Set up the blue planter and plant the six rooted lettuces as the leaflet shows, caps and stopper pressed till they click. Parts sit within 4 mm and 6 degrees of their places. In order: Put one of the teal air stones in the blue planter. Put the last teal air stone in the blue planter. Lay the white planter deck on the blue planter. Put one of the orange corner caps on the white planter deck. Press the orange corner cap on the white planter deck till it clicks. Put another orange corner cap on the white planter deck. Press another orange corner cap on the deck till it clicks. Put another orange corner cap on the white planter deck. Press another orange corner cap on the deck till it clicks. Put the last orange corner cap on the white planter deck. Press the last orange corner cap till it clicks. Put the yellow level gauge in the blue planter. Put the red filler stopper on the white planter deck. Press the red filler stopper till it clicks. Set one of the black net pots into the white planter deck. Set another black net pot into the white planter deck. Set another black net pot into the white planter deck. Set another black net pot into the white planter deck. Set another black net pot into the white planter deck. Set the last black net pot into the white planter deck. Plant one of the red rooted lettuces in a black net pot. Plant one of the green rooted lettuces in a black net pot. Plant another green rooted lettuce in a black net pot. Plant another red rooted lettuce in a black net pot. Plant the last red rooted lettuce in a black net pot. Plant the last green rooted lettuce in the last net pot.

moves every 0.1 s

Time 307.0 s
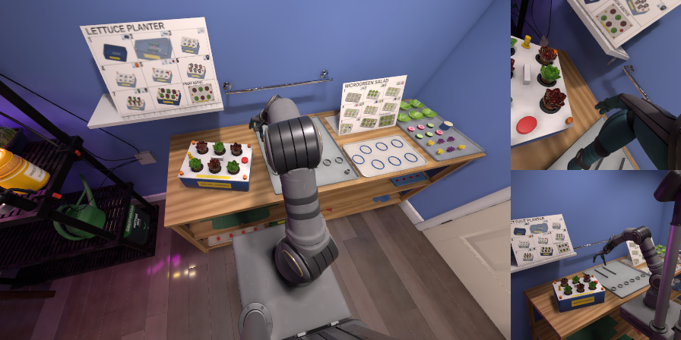C555 R508630394500600500449500586081t513490603i521589604m506590605e522552301 E487555

hold
hold
hold
hold
hold
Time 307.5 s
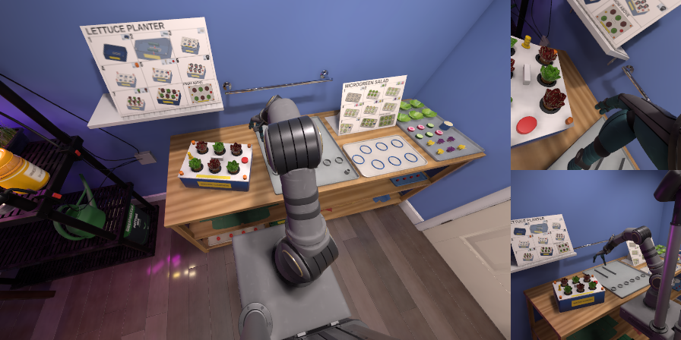C555 R507630394500600500449500586081t513490603i521589604m506590605e522552301 E487555

hold
hold
hold
hold
hold
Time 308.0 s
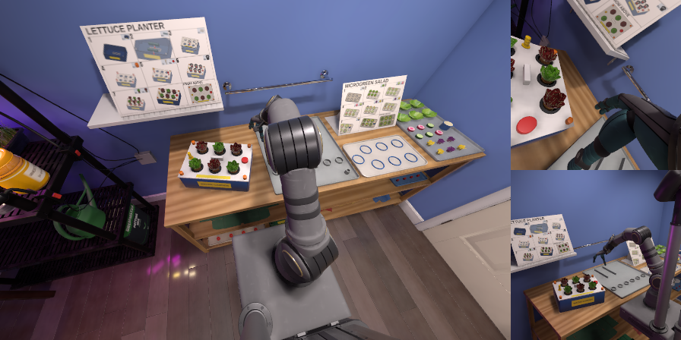C555 R507630394500600500449500586081t513490603i521589604m506590605e522552301 E487555

done
